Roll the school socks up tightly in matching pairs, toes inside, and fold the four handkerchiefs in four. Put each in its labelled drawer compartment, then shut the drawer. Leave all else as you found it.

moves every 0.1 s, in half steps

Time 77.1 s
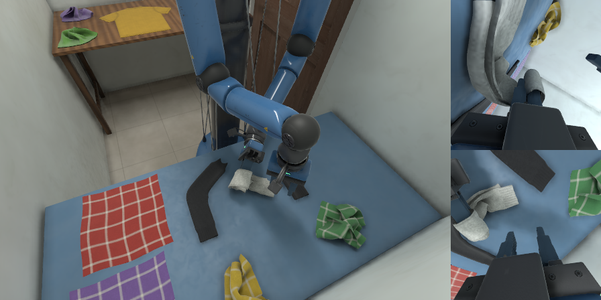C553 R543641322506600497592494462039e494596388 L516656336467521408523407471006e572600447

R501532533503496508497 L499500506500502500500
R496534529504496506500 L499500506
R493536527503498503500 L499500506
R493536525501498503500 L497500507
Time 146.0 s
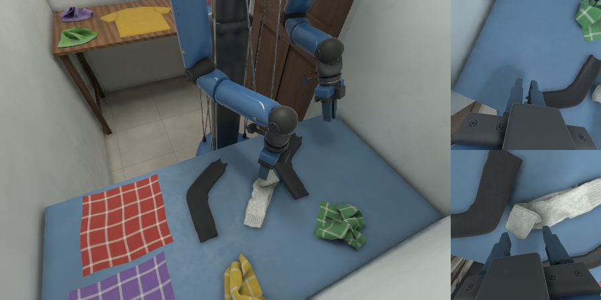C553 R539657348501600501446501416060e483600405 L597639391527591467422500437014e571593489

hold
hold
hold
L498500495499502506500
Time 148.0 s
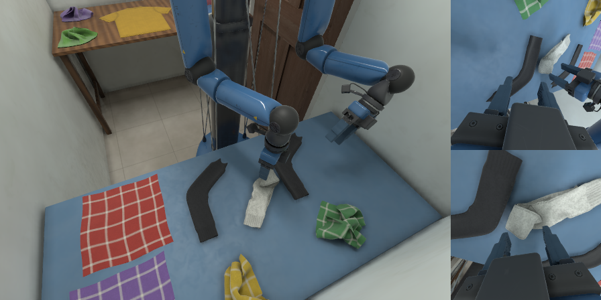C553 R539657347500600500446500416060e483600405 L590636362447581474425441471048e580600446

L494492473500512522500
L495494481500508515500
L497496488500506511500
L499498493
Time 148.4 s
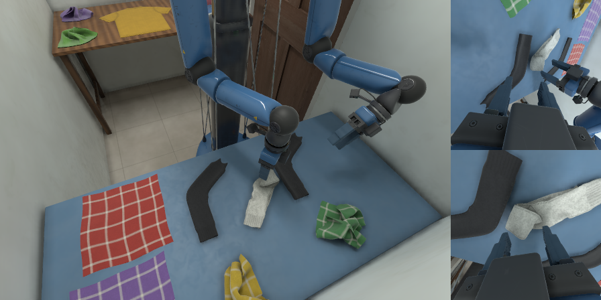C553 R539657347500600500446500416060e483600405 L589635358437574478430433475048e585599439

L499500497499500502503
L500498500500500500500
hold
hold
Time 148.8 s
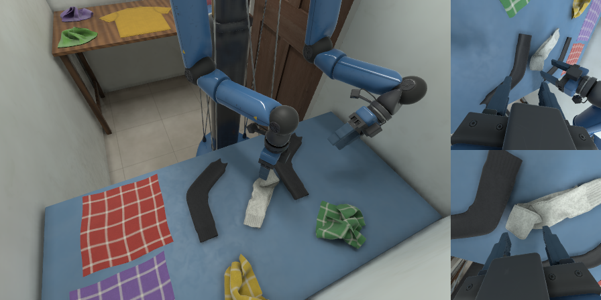C553 R539657348500600500446500416060e483600405 L589634358436574478430433475051e585599439

hold
hold
R496498500503504497500
R491500501505510493500
R487500501508514492500
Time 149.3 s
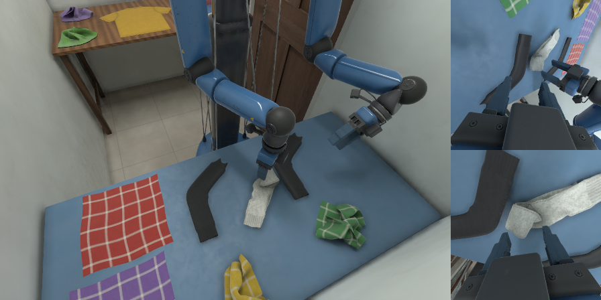C553 R538657348503600502442504418060e482600405 L589634358436574478430433475051e585599439

R483500499509516489497
R484500497511520485500
R485500500513524486500
R485500500513524486500
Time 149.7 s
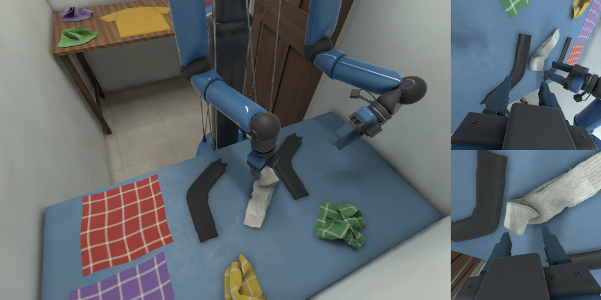C553 R534657347515598510431518430057e480601407 L589634358436574478430433475051e585599439

R487500499513522486497
R489502500513522484500
R491502501513524484500
R493502501513524486500
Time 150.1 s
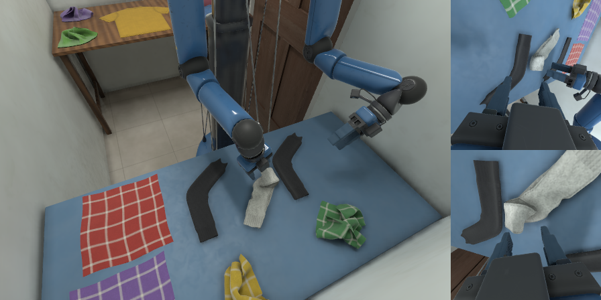C553 R532657347529594516423533446054e478601409 L589634358436574478430433475051e585599439

R495502502513522486497
R497502501513522486500
R500502500513522486500
R502504501512520483500
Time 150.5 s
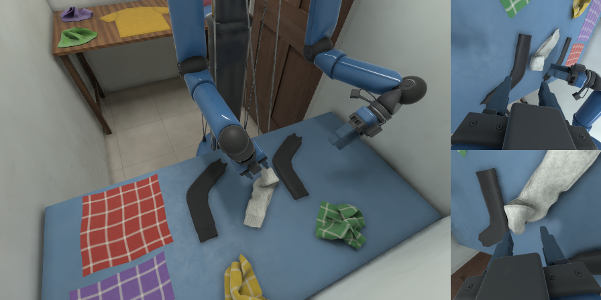C553 R532658347543589518419546463051e477601410 L589634358436574478430433475051e585599439

R504508502512516483500
R505522504510510482500
R507532505509504480497
R508530506508500482500
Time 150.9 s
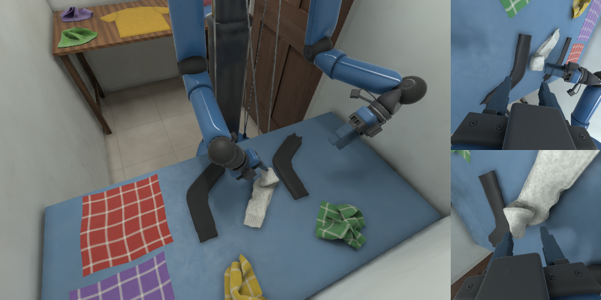C553 R533663348556580522425560472051e477601411 L589634358436574478430433475051e585599439

R511522505504500484500
R519512506503500488496
R525504508503500493500
R523502508
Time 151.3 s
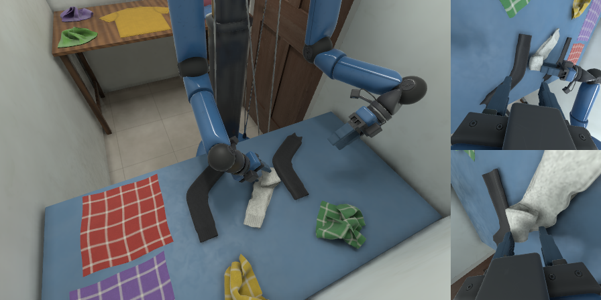C553 R538666350562575524430567474047e477601409 L589634358436574478430433475051e585599439

R518500508501500498500
R509500504
hold
hold
hold
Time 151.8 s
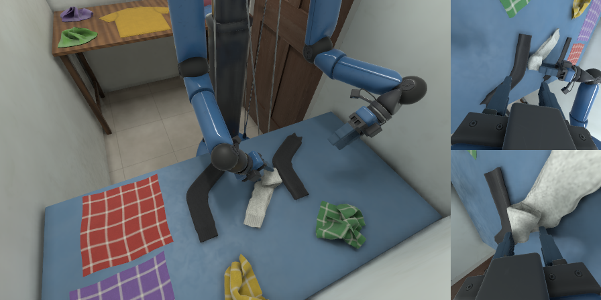C553 R539666350563574524431567474047e477601409 L589634358436574478430433475051e585599439

hold
R504498502
R507498503500500500497
R512500503
R512500503
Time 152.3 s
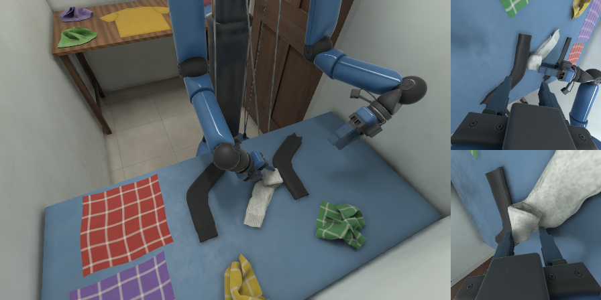C553 R540666351563574524431567474047e477601409 L589634358436574478430433475051e585599439

R512498503498498499500
R510500502
R506506502500500500480
R504510502500500500465
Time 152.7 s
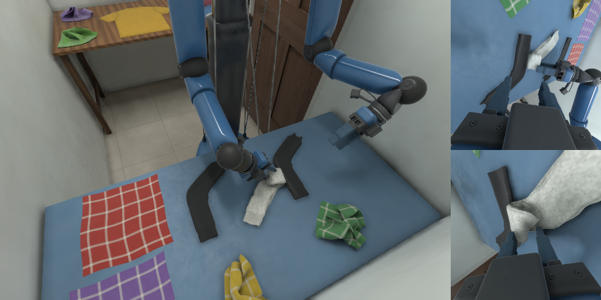C553 R543666351562574524431567473030e478601409 L589634358436574478430433475051e585599439

R502508501500500500500
R502506501
hold
hold
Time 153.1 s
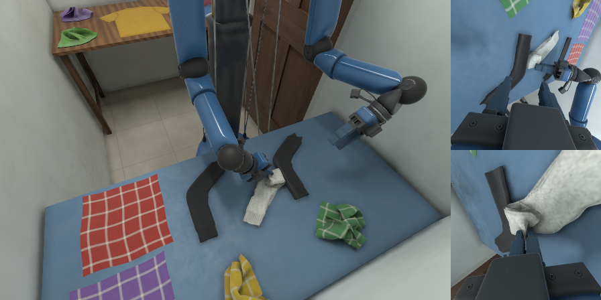C553 R543668351562574524431567473008e478601408 L589634358436574478430433475051e585599439

R500500500500500500495
hold
hold
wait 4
R497492501498504504500
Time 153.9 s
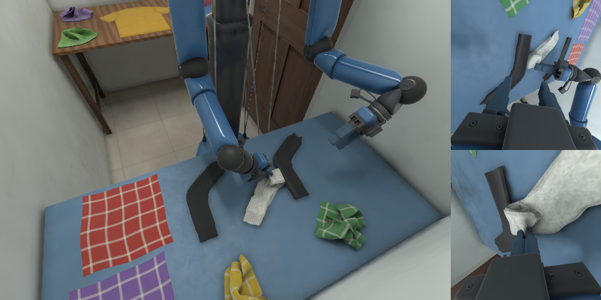C553 R543668351562574524431567473005e478601408 L589634358436574478430433475051e585599439

R495484502496508509500
R495476502496510514500
R495470502495512517500
R493468506495514522500
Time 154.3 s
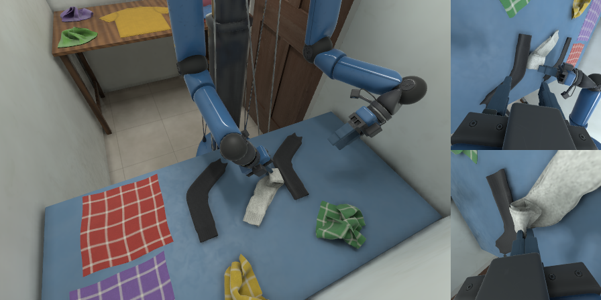C553 R542663352556581517422559476005e476601413 L589634358436574478430433475051e585599439

R491466505495518522500
R490472504495520522500
R490482504495520522500
R491490507499522517500
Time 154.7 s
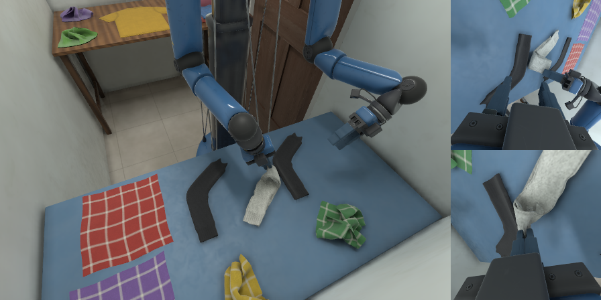C553 R540657353543590507411543487004e473601417 L589634358436574478430433475051e585599439

R491494507502526512500
R489494506502528510500
R488494508502528510500
R487496510502528510500
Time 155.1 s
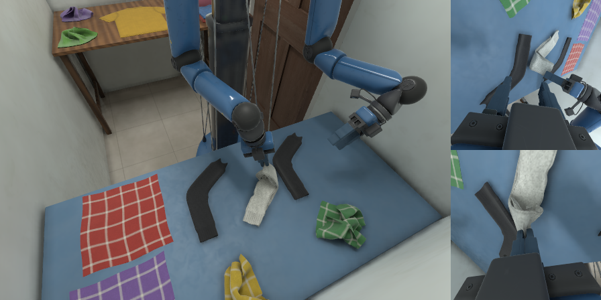C553 R538655354536593500407536506004e471600420 L589634358436574478430433475051e585599439

R487496510502530510500
R485496509504530510500
R487496510504528510500
R487498510502528510500
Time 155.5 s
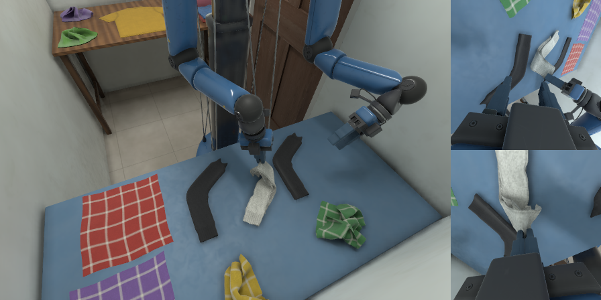C553 R535655356528596495408528528004e468600422 L589634358436574478430433475051e585599439

R486498512502528510500
R486498513502530510500
R486498513502530510500
R487498514502528510500
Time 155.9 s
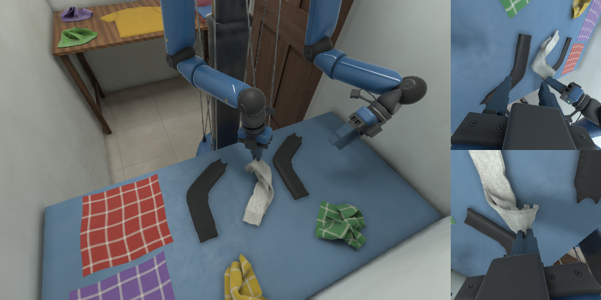C553 R532654359520598492414522546004e466599423 L589634358436574478430433475051e585599439

R487500514504528510500
R488500517505528509500
R490502518505530509500
R491506520506530507500
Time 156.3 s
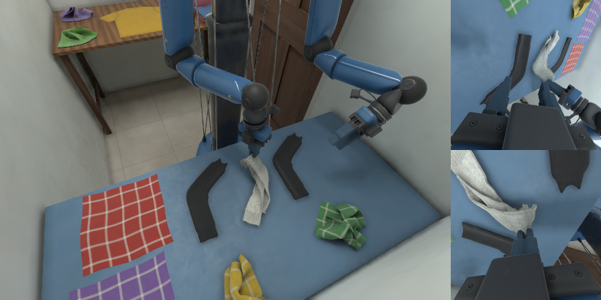C553 R529654363510599491427513567004e465599422 L589634358436574478430433475051e585599439

R491510522507530505500
R489516526507528505500
R489522526507528505500
R491526527507530503500
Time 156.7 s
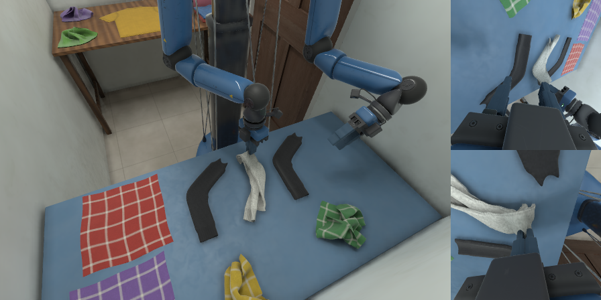C553 R527658368504600494443507582004e463599423 L589634358436574478430433475051e585599439

R490528528507530503500
R491526527505528504500
R492524525505524504500
R494520519506518502500
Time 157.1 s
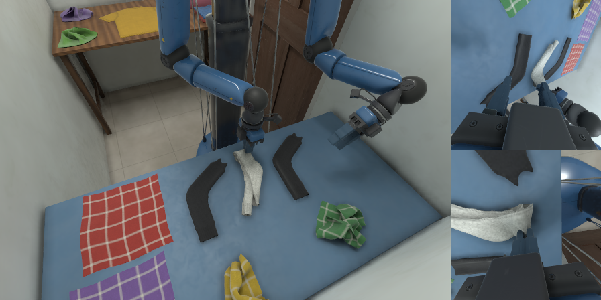C553 R525663373501600498460503592004e461599423 L589634358436574478430433475051e585599439

R496514514504512502500
R499508508502506501500
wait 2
R500498500
R500498500500502500500
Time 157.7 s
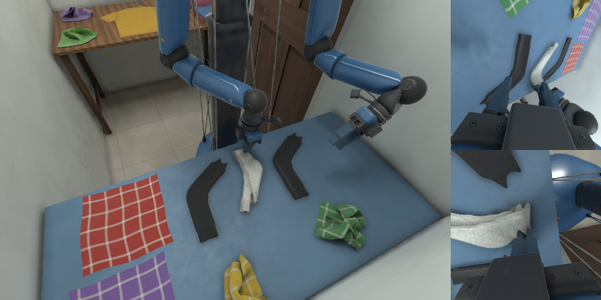C553 R525666376500600500467500594004e461599423 L589634358436574478430433475051e585599439

hold
hold
hold
R505504498500498500500
R515508496500496500500
